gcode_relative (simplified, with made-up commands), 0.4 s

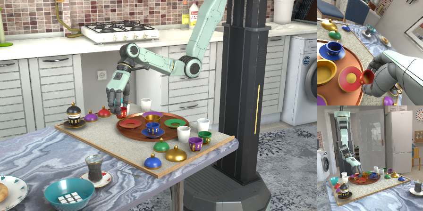R 659 66 91, 2 0 -100, 83 55 1, 45, tips 20 23 148, 31 88 150, 8 87 150, -14 52 67. Base. Camera 1379 1518 671, -50 -80 -33, -85 53 0

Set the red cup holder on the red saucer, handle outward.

G91 G1 X-24.1 Y28.0 Z-18.1 A0.0 B0.1 C2.4 S30.6
